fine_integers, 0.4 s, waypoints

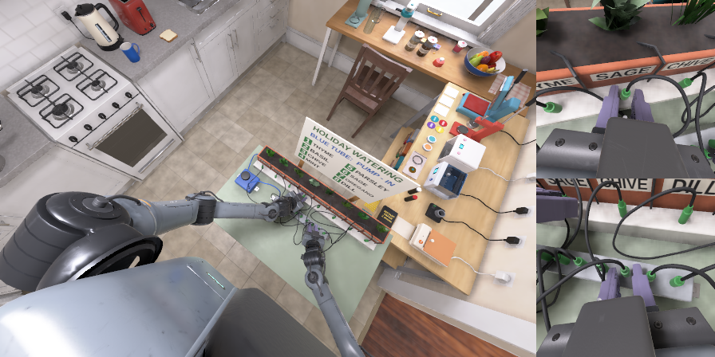R 381 -120 937, 66 25 -71, 35 -94 0, 21. L 481 9 942, 67 -24 -70, -34 -94 0, 21. Base. Camera 202 31 1891, 25 19 -95, 60 -80 0
38141,-11963,93652,-27417,-4961,-11240,2122,48113,894,94203,27361,-4822,11529,2121,0,0,0

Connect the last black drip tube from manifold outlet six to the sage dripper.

36718,-12529,96041,-27621,-5351,-10776,2124,44651,2194,98099,27615,-5259,10869,2122,2,-5,0
